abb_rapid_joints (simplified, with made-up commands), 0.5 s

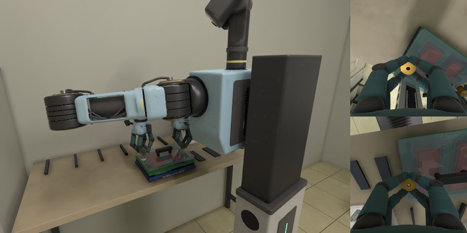R joints 82 20 -94 117 -100 87 -158, 326 4 889, 0 0 -100, 24 97 0, 0, tips 19 -6 130, 19 8 131, -19 9 131, -19 -8 130. L joints 82 64 -91 133 -98 86 1, 353 201 904, 0 0 -100, 38 -92 0, 0, tips 19 7 130, 19 -8 130, -19 -11 130, -19 12 130. Torso joints 680. Base. Camera -348 529 1267, 78 -56 -27, -59 -81 -1
T_ROB_R: MoveAbsJ [81.9,19.7,-94.1,116.9,-100.4,87.2,-158.4], v10, fine, tool0;
T_ROB_R: g_MoveTo 0.0;
T_ROB_R: Set_thumb [19.5,-5.9,130.4];
T_ROB_R: Set_index [18.6,8.1,131.5];
T_ROB_R: Set_middle [-18.6,8.7,131.4];
T_ROB_R: Set_ring [-18.6,-7.8,130.4];
T_ROB_L: MoveAbsJ [82.0,64.4,-90.7,132.6,-98.1,86.5,0.9], v10, fine, tool0;
T_ROB_L: g_MoveTo 0.0;
T_ROB_L: Set_thumb [18.7,6.9,130.1];
T_ROB_L: Set_index [18.6,-7.9,129.8];
T_ROB_L: Set_middle [-18.6,-10.9,130.4];
T_ROB_L: Set_ring [-18.6,11.5,130.2];
Set_torso [680.4];
Set_base [0.0,0.0,0.0];

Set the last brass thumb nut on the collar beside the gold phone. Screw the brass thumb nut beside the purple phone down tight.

T_ROB_R: MoveAbsJ [81.8,19.8,-94.2,116.9,-100.4,87.2,-158.4], v10, fine, tool0;
T_ROB_R: Set_thumb [18.7,1.3,127.1];
T_ROB_R: Set_index [18.6,-5.5,125.2];
T_ROB_R: Set_middle [-18.6,-5.3,124.7];
T_ROB_R: Set_ring [-18.6,3.0,125.1];
T_ROB_L: MoveAbsJ [81.7,64.6,-90.8,133.0,-98.5,86.3,1.2], v10, fine, tool0;
T_ROB_L: g_MoveTo 0.3;
T_ROB_L: Set_thumb [18.4,3.8,128.7];
T_ROB_L: Set_index [18.6,-2.1,127.5];
T_ROB_L: Set_middle [-18.6,-0.3,125.7];
T_ROB_L: Set_ring [-18.6,0.4,125.4];
Set_base [0.0,0.2,0.0];
